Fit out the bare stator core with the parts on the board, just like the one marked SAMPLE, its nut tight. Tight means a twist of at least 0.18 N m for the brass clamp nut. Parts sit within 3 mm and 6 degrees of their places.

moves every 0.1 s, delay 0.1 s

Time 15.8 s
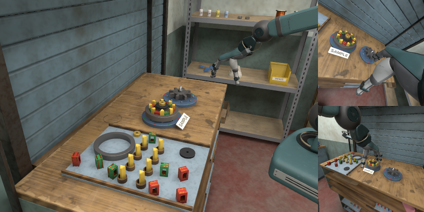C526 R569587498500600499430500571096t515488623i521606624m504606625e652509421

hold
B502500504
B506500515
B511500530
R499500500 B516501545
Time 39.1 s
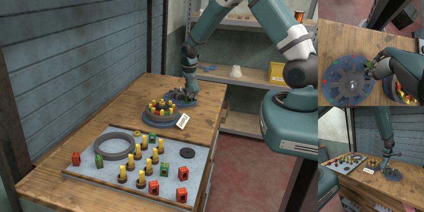C526 R534623533470583547546556431001t521542621i517571608m506544574e573496484

R498500505
R498500505t493503501
R498500504t496506501
R499500502t500509500
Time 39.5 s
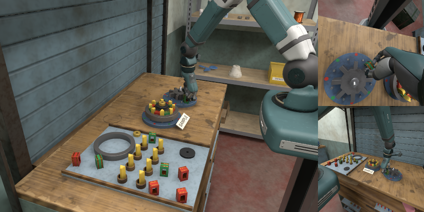C526 R533623535469582547546557432001t520542621i517571608m506544574e572497485

Rt502510498
Rt502510496
Rt501502498
Rt505491503i500499500
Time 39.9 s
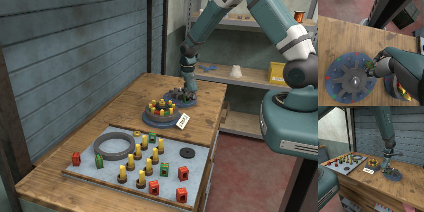C526 R533623536469582548546557432000t518544623i517572608m506544574e572497485

Rt510473503
Rt512468503
Rt516467501i500501500
Rt503473499
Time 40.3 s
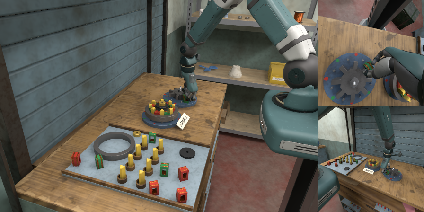C526 R533623535469582548546557432014t525528626i517571608m506544574e572497485

Rt492494499
Rt487505500
Rt485515499
Rt490514499
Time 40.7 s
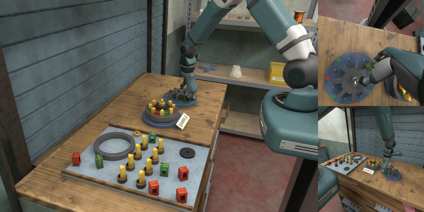C526 R533623536469582547546557432034t524508626i517572608m506544574e572497485

Rt495506500
Rt499502500
hold
Rt500502500
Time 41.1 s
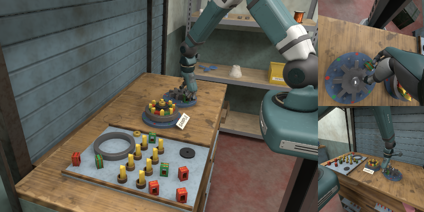C526 R533623536469582547546557432023t515520625i517572608m506544574e572497485

R500498500t500497498i500497499
R500491499t501497492
R500482498t501495484
R496470492500502500500t501496484i500499500
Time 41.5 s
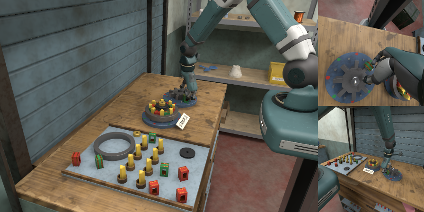C526 R533621536469582547546557432022t515520623i517570608m506544574e573497484

R490464484501506500500t500499488
R478475468501512500500t501507494
R468490453501518499500t501511497i500497499m500500499
R462498446501521499500t501505499i500499500m500500501
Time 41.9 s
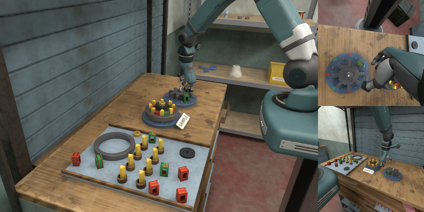C526 R528609528473582551539558428023t516519607i517569608m506544574e575490476

R461500444501521499500t500499500i500498500m500500501
R462501444501521500500t500503499i501494498m500500498
R462501445501521500500t500501500i500501500m500500499
R462501445501521500500t500501500m500501500
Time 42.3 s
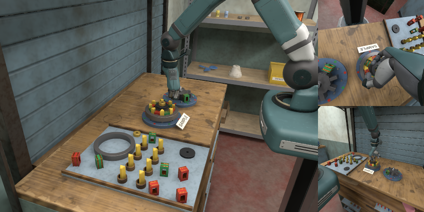C526 R513608505491581558516559421016t517524606i517567607m506543574e567490465

R462501445501521501500m500500501
R462501445501521501500m500500501
R461501445501521501500
R461501445501521501500
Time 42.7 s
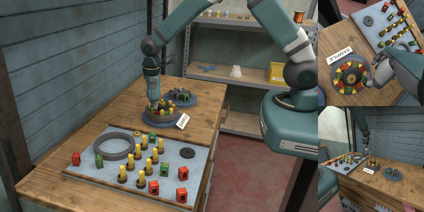C526 R498608481509580559491560420016t517525606i517569607m506544574e558494455

R461501445501522501500
R462501445501522501500
R462501444500521501500
R461501444500521501500
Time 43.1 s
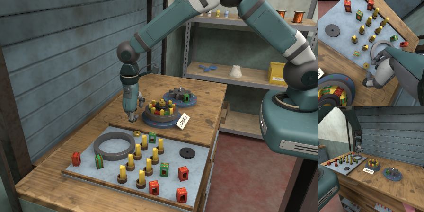C526 R484608460525580555469561427016t517525606i517569607m506544574e549502445

R461501445500521501500
R462501445500521501500
R463502446500521501500
R467505452500519501500
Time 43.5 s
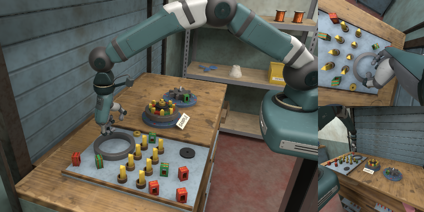C526 R467608433542579544446561442016t517525606i517569607m506544574e539515435

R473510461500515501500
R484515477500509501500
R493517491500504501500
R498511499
